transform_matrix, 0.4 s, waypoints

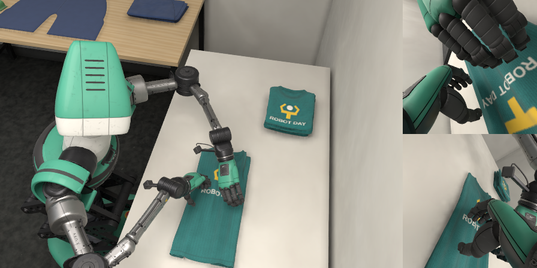R 473 -35 50, 31 1 -95, 10 99 4, 57, tips 15 11 124, 21 83 125, 4 83 126, -13 84 122, -28 85 109. L 607 -7 50, 48 -5 -87, 1 100 -5, 57, tips 15 -11 124, 21 -83 125, 4 -83 126, -13 -84 122, -27 -85 109. Base. Camera 656 -787 1268, -14 64 -75, 98 21 0
right matrix: -0.947 0.098 0.306 0.473 0.106 0.994 0.011 -0.035 -0.303 0.042 -0.952 0.050; gripper: 0.057; thumb: 0.015 0.011 0.124; index: 0.021 0.083 0.125; middle: 0.004 0.083 0.126; ring: -0.013 0.084 0.122; little: -0.028 0.085 0.109
left matrix: -0.875 0.009 0.485 0.607 -0.015 0.999 -0.046 -0.007 -0.485 -0.048 -0.873 0.050; gripper: 0.057; thumb: 0.015 -0.011 0.124; index: 0.021 -0.083 0.125; middle: 0.004 -0.083 0.126; ring: -0.013 -0.084 0.122; little: -0.027 -0.085 0.109
base: 0.000 0.000 0.000

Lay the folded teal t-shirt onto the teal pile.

right matrix: -0.947 0.097 0.305 0.473 0.106 0.994 0.011 -0.022 -0.303 0.042 -0.952 0.035; middle: 0.004 0.083 0.125; little: -0.028 0.086 0.110
left matrix: -0.877 0.009 0.480 0.606 -0.022 0.998 -0.059 -0.020 -0.480 -0.062 -0.875 0.036; ring: -0.013 -0.083 0.122
